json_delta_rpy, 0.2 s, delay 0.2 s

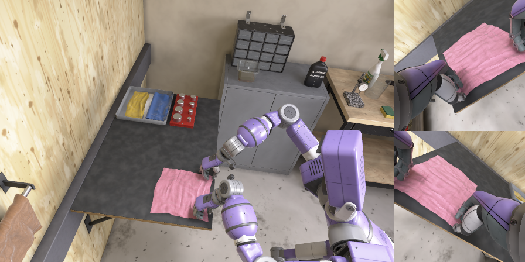R 576 -216 935, -15 0 -99, 99 -1 -15, 15, tips 15 32 125, 21 62 126, 4 62 125, -12 63 122. L 582 -29 935, -16 0 -99, -99 1 16, 15, tips 15 -32 124, 21 -62 125, 4 -62 125, -13 -63 122. Base. Camera 648 592 1980, 2 -73 -69, -99 -11 9

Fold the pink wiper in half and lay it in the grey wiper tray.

{"right": {"position": {"x": 8.8, "y": 0.3, "z": -6.0}}, "left": {"position": {"x": 9.4, "y": 0.6, "z": -5.7}, "grip": 0.16}}
